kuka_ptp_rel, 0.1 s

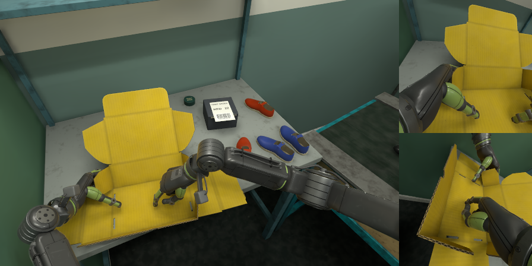R joints 52 4 -54 83 46 -76 -1, 493 92 14, -4 -4 -100, 51 86 -6, 0, tips 33 78 95, 29 110 121, 6 40 64, -10 38 59, -22 37 55. L joints 35 22 3 67 66 -71 -2, 613 250 31, 1 -73 -68, -100 5 -7, 96, tips 15 12 123, 20 -108 123, 4 -106 125, -13 -107 122, -28 -104 102. Torso joints 359. Base. Camera 150 196 657, 63 -33 -71, -46 -89 1

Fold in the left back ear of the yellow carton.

L: PTP_REL {A1 -2.03, A2 -0.41, A3 2.16, A4 0.79, A5 3.25, A6 0.55, A7 -4.04}
